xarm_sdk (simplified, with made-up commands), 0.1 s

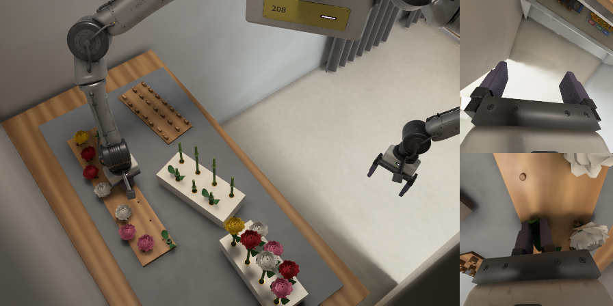R 392 -448 861, 0 0 -100, 74 -67 0, 15. L 253 338 956, 31 -14 -94, -42 -91 0, 94. Base. Camera 1001 1 2131, -53 -10 -84, -22 98 2
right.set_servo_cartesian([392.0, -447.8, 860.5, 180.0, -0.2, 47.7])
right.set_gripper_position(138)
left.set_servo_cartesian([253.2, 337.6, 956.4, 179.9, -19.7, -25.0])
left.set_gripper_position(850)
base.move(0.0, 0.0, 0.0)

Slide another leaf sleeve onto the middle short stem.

right.set_servo_cartesian([391.9, -443.8, 882.5, 180.0, -0.2, 48.0])
right.set_gripper_position(93)
